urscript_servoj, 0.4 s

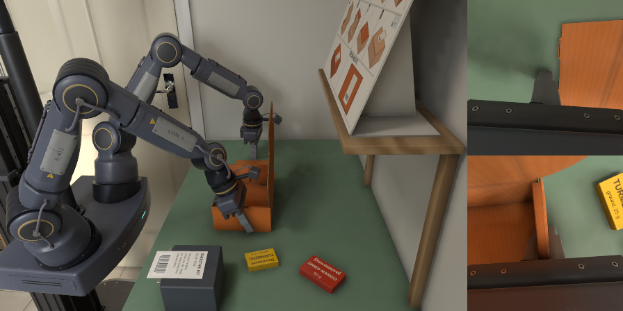R joints -32 41 -12 100 -39 30 51, 534 -52 18, 39 1 -92, 1 -100 0, 9. L joints -7 37 -31 86 -3 54 -21, 504 352 12, -1 3 -100, -9 -100 -3, 0. Torso joints 404. Base. Camera 647 -762 603, -17 87 -46, 99 16 -7
servoj([-0.5555, 0.7242, -0.2154, 1.7463, -0.6744, 0.5196, 0.8960]) # right
rq_move(234) # right
servoj([-0.1231, 0.6487, -0.5446, 1.5046, -0.0524, 0.9501, -0.3668]) # left
rq_move(255) # left
set_torso([0.404])
set_base([0.000, 0.000, 0.0000])

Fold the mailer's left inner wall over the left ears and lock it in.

servoj([-0.5900, 0.7452, -0.2664, 1.7734, -0.7175, 0.4525, 0.9567]) # right
rq_move(255) # right
servoj([-0.1522, 0.6563, -0.5400, 1.5113, -0.0558, 0.9490, -0.3399]) # left
set_torso([0.403])
